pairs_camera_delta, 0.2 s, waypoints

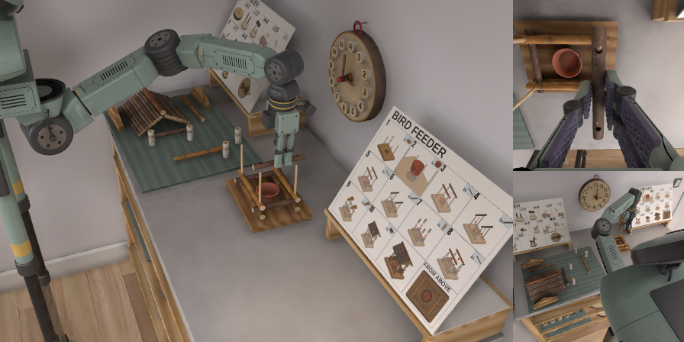R 61 -34 1431, 0 82 58, 35 54 -76, 14. Base. Camera 982, 1 -82 -57

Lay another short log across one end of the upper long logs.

position x=+0 y=+7 z=+5 rotation rx=-0.5 ry=-0.3 rz=+0.4 grip=-6 | base forward=+0 left=+0 turn_left=+0.0
